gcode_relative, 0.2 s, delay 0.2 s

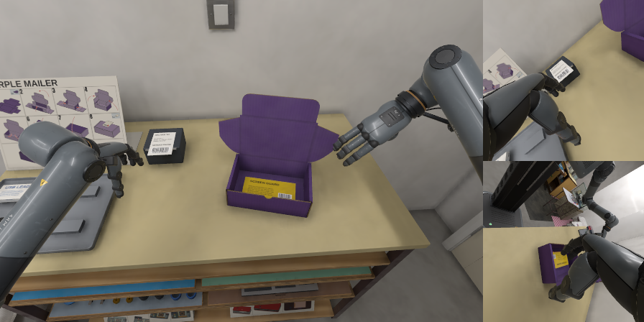R 617 -208 1035, 25 25 -94, -66 75 2, 75, tips 16 1 123, 28 92 125, 6 93 125, -17 92 121. L 500 373 974, 0 -6 -100, -100 -9 0, 92, tips 16 8 123, 29 -101 125, 6 -101 124, -17 -101 121. Base. Camera 131 13 1443, 70 11 -70, 15 -99 0

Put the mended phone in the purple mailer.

T1 G91 G1 X0.0 Y0.0 Z0.0 A0.0 B0.0 C0.0 S74.5
T2 G91 G1 X-22.4 Y41.4 Z-1.0 A-0.2 B0.3 C1.7 S91.7
